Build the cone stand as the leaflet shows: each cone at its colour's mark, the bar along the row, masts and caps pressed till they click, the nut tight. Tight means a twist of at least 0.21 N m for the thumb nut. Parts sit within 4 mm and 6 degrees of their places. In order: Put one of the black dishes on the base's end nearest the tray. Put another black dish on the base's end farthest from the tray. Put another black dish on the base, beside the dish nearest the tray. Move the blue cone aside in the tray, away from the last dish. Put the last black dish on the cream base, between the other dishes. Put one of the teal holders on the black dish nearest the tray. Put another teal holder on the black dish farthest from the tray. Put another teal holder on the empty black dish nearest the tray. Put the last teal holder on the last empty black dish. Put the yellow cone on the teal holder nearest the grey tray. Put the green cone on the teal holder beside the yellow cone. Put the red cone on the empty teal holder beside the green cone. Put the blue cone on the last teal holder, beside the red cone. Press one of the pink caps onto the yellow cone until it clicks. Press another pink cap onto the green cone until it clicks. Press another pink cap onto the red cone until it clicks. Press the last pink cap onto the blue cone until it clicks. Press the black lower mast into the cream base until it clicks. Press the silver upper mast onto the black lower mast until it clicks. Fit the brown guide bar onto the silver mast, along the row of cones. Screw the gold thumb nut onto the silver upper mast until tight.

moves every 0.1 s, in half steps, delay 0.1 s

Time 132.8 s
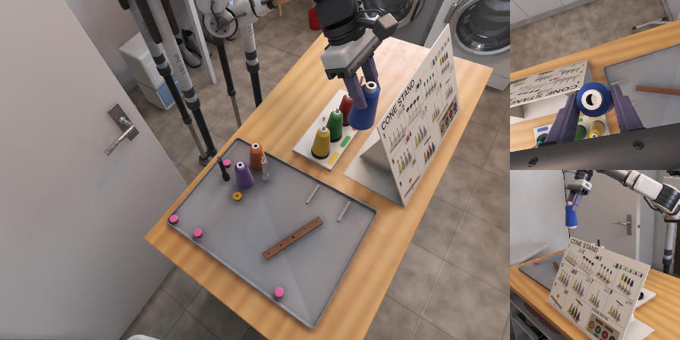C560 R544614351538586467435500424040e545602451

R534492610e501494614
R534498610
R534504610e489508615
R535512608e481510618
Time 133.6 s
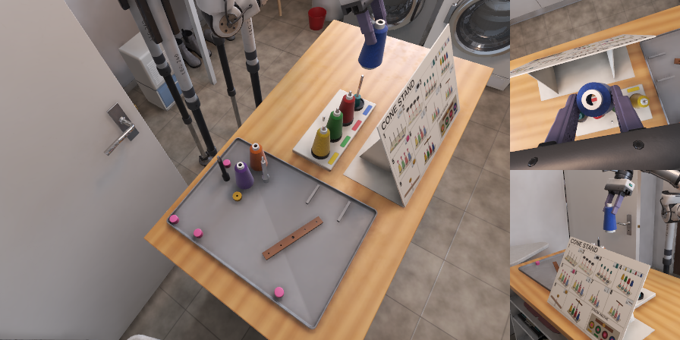C560 R557614395538586467435500424040e542608496

R527560592e463556593
R524574579e469574578
R520586564e468572565
R513592544e474570547
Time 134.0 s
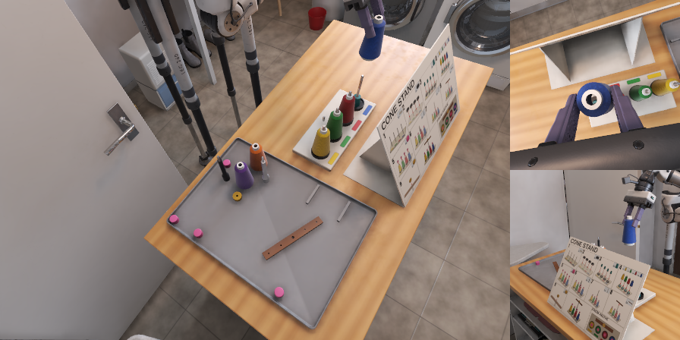C560 R563627417538586467435500424040e534618516

R507588528
R505568512
R503544503
R500520500
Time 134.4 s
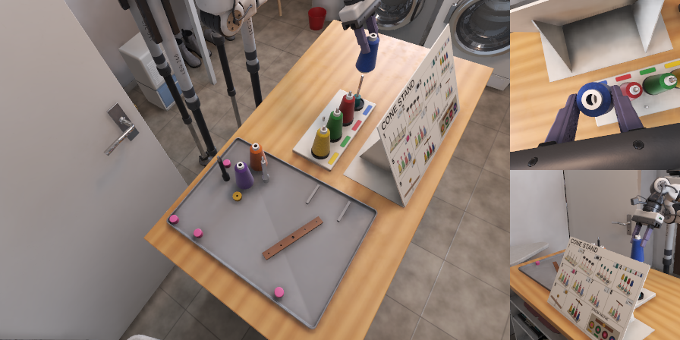C560 R566645423538586467435500424040e530631524

hold
hold
R500510500
R500524500
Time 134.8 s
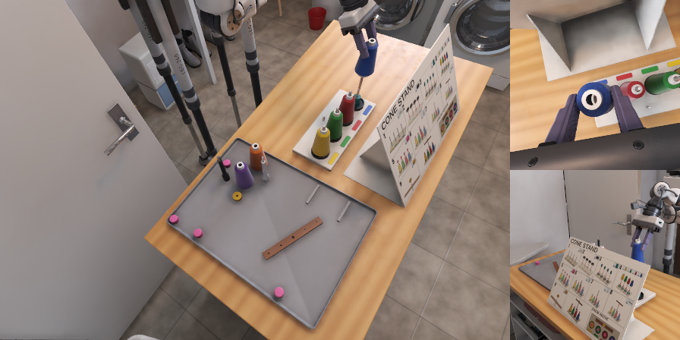C560 R566647423538586467435500424040e529633524

R498544501
R498560501
R500574500
R500582500
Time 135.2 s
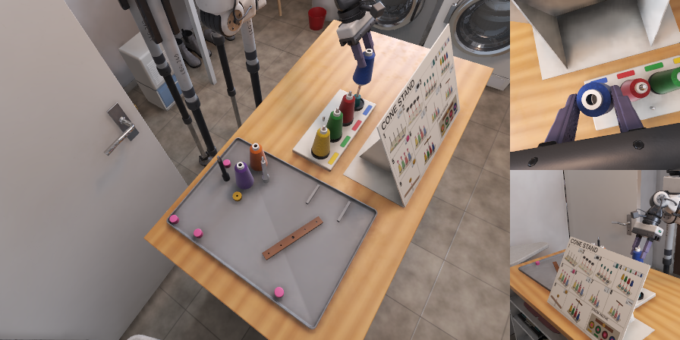C560 R565657423538586467435500424040e528638525

R500576500
R500566500
R500550500
R498538501
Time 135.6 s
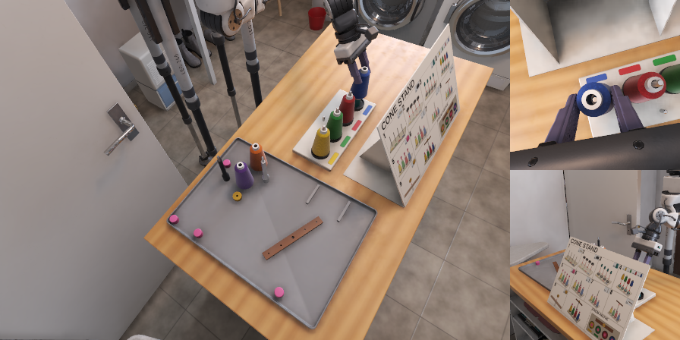C560 R566673423538586467435500424040e525647527

R498530501
R500530500
R500526500
R500520500502500499510
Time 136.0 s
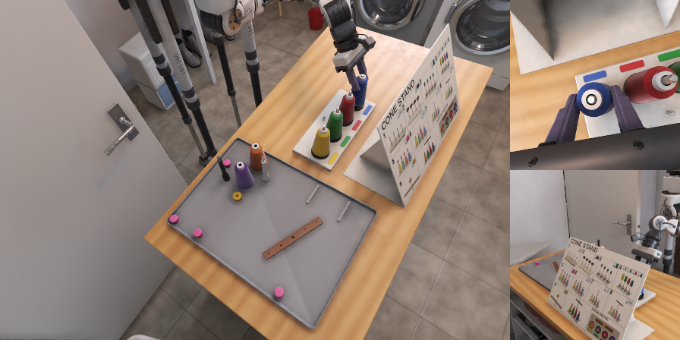C560 R566679423538586467435500424040e524651528

R498512501502500499509
R500506500500500500500
hold
hold
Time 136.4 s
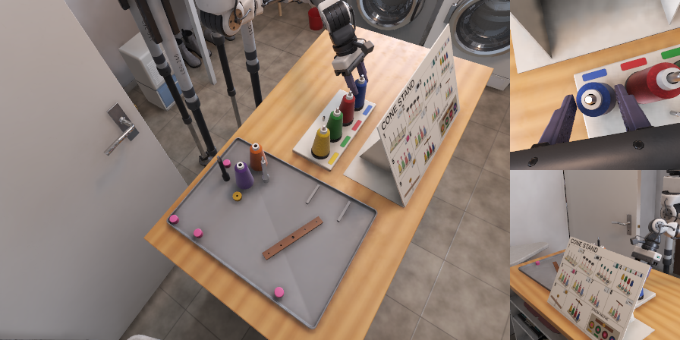C560 R565681423539586467435500424050e523653528

hold
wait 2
R500486500
R497470500
R493448498
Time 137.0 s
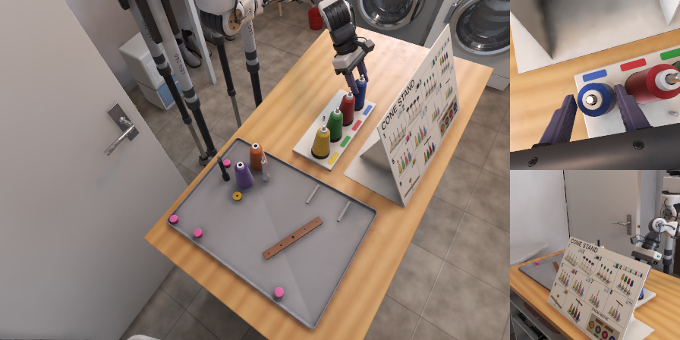C560 R566681423539586467435500424049e523652528

R486432493501504502500
R469426484503508503500
R450432474505512506500
R428444464506516508500
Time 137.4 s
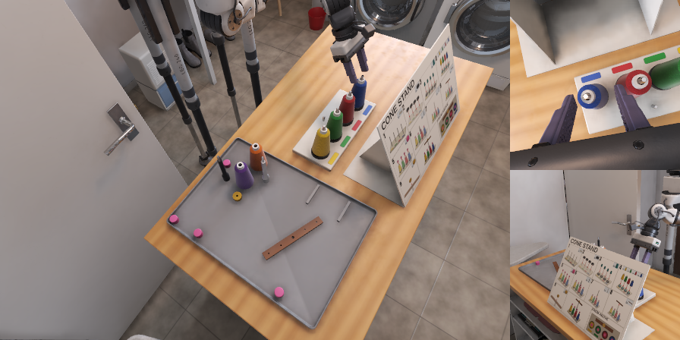C560 R561666421536587467433500426049e527644526

R413454458508520509497
R402466454510522509500
R398476452510522509500
R395486449510524509500
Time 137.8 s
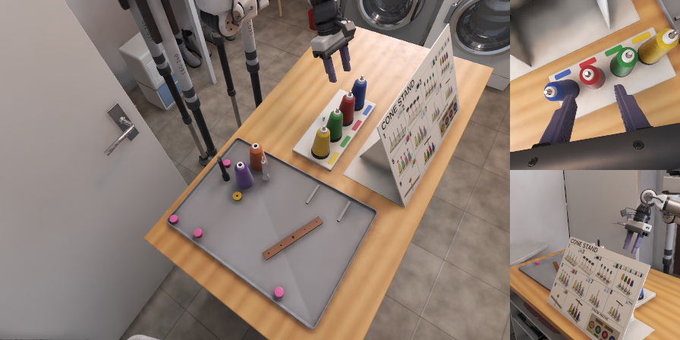C560 R543657412526591468423500436049e534634518

R395494449510524509495
R395500449513524510500
R394506450513524510500e542470400
R395512452512524508500
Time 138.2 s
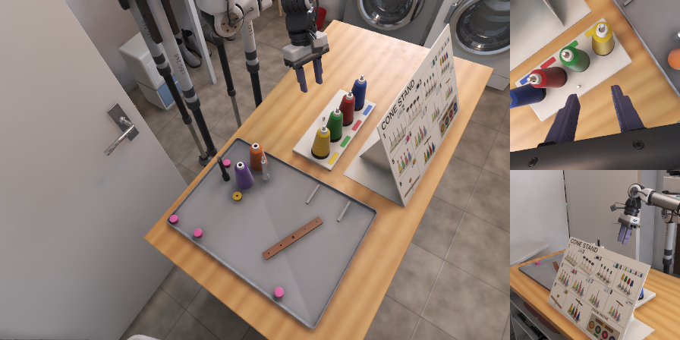C560 R524656403517594472414500448041e543624502

R398516452511524507496
R398518452512524505500
R398522452512524505500
R398528452514522507500
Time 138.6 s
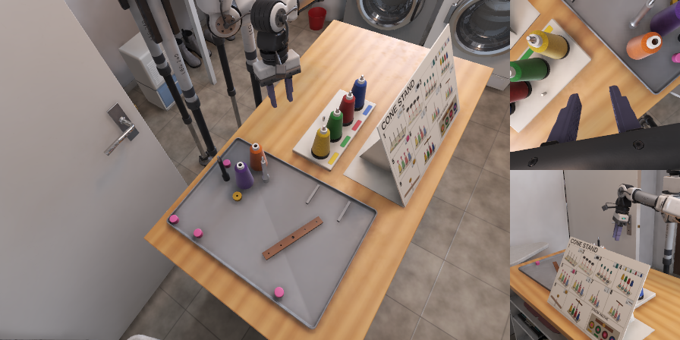C560 R500659392508598480406500466037e549618478

R399532454512522505500
R403536456514522504500e486494364
R406542456513522503500
R407550457513522503500
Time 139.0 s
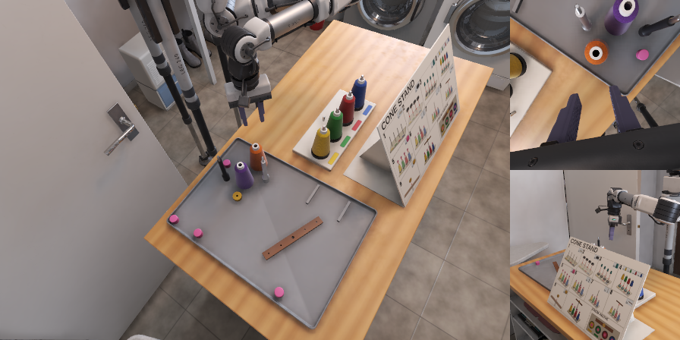C560 R479666383502599489402500481037e549614450

R411556459510522502500
R420566463510520502500
R431574467510516502500
R448580475507512502500
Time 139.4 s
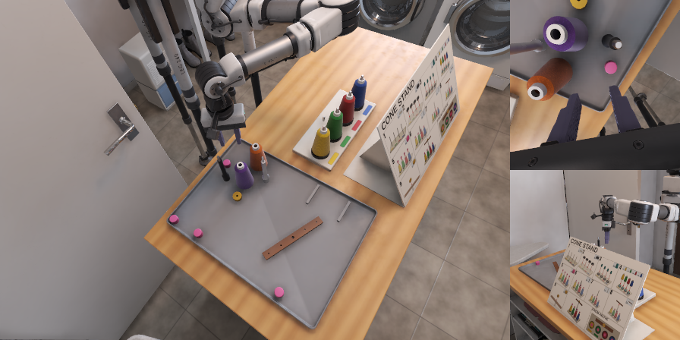C560 R462679375500600497400500496037e541616425

R467578486503508500500
R485562494
R496542498e499530493
R500520500
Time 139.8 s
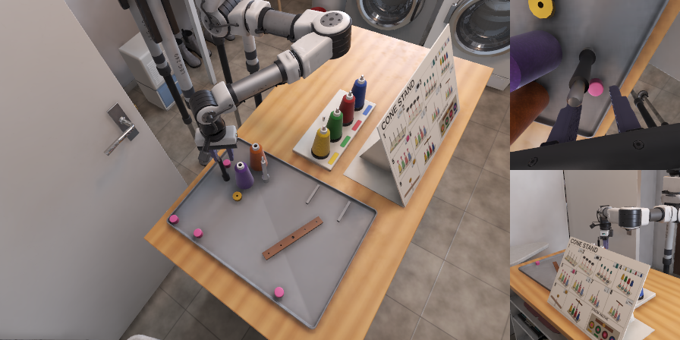C560 R455693372500600500400500500037e536623413

hold
R500500500
hold
R500502500
R500508500
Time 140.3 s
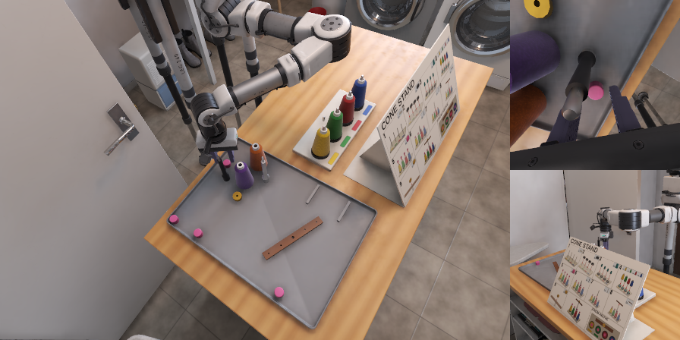C560 R455695372500600500400500500037e536626413

R500518500
R500530500
R502536499
R502532499
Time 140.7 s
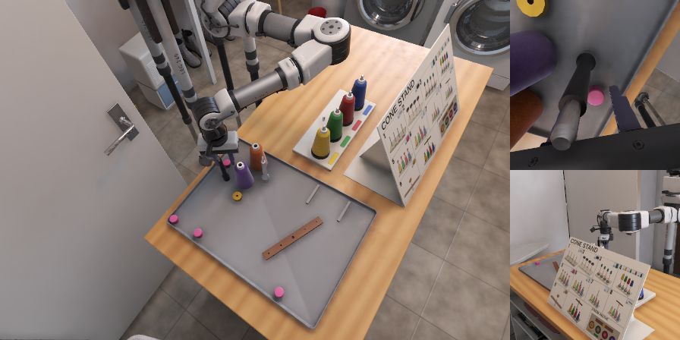C560 R455699372499600500400499500037e536628413

R500522500500500500463
hold
R500504500
hold
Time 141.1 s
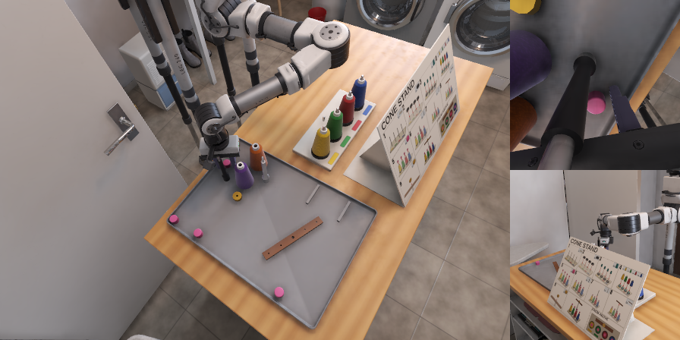C560 R455704372500600500400500500037e536630413

hold
hold
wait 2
R500488500
R500472500
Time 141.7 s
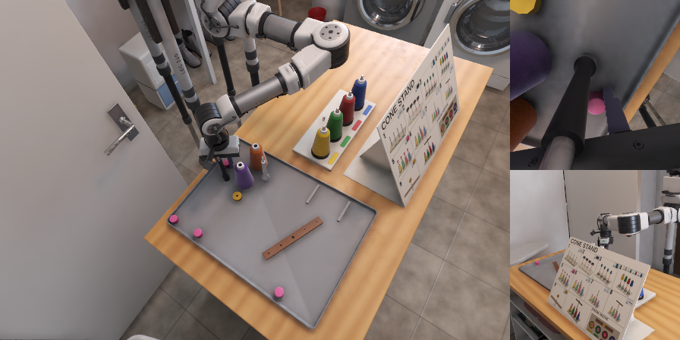C560 R455704372500600500400500500023e536630413

R503446500
R508426501500498500500
R524410501500492500500
R539406504501488502500
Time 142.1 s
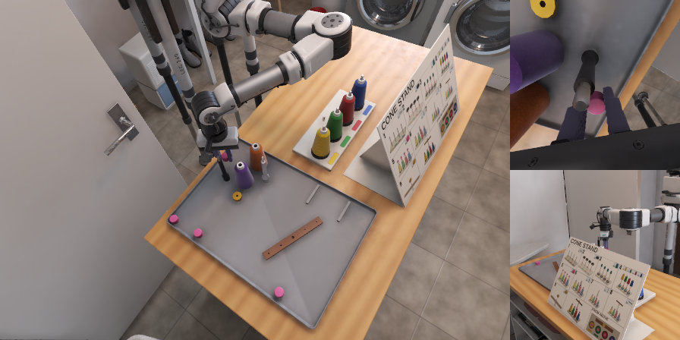C560 R457691372500600499400500499023e536625414

R556408505501484502500
R566416505502480499500
R578424506502476499500e525470568
R583432506502474499500e526478572
